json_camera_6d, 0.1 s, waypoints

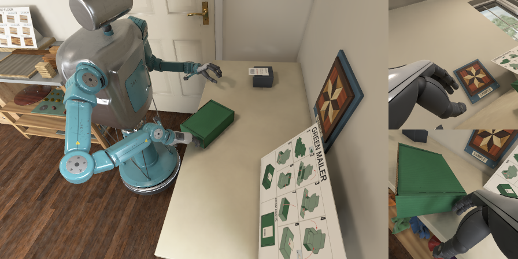R -39 70 986, 8 42 90, 100 -9 -4, 83, tips 15 -2 124, 21 95 126, 4 96 125. L 128 -288 1176, 70 70 -12, -32 46 83, 31, tips 15 -23 125, 21 -70 126, 4 -69 126. Base. Camera 1561, -10 -66 -74
{"right": {"position": [-0.039, 0.070, 0.986], "rotation": [-0.061, -0.902, 0.428, 0.995, -0.088, -0.044], "gripper": 0.083, "thumb": [0.015, -0.002, 0.124], "index": [0.021, 0.095, 0.126], "middle": [0.004, 0.096, 0.125]}, "left": {"position": [0.128, -0.288, 1.176], "rotation": [-0.639, 0.543, -0.546, -0.317, 0.461, 0.829], "gripper": 0.031, "thumb": [0.015, -0.023, 0.125], "index": [0.021, -0.070, 0.126], "middle": [0.004, -0.069, 0.126]}, "base": [0.000, 0.000, 0.000]}

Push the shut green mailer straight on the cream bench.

{"right": {"position": [-0.019, 0.065, 0.993], "rotation": [-0.087, -0.898, 0.432, 0.994, -0.109, -0.026], "gripper": 0.082, "thumb": [0.015, -0.001, 0.125], "index": [0.021, 0.095, 0.126], "middle": [0.004, 0.096, 0.125]}, "left": {"position": [0.167, -0.315, 1.199], "rotation": [-0.558, 0.600, -0.574, -0.358, 0.450, 0.818], "gripper": 0.031, "thumb": [0.015, -0.024, 0.124], "index": [0.022, -0.068, 0.126], "middle": [0.004, -0.070, 0.126]}, "base": [0.000, 0.000, 0.000]}
